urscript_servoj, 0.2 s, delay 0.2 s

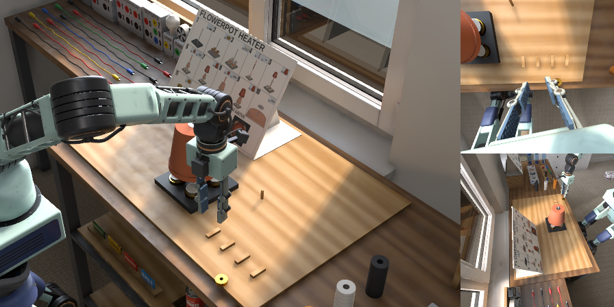R joints 86 52 70 115 -59 59 4, 390 -249 160, 0 0 -100, 16 -99 0, 41. Torso joints 355. Base. Camera -378 -1082 1217, 55 56 -62, 71 -70 0
servoj([1.5073, 0.9094, 1.2148, 2.0020, -1.0302, 1.0383, 0.0645])
rq_move(178)
set_torso([0.355])
set_base([0.000, 0.000, 0.0000])

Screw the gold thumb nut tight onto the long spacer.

servoj([1.6083, 1.0406, 1.1195, 1.9767, -1.1823, 0.9969, -0.2033])
set_torso([0.357])
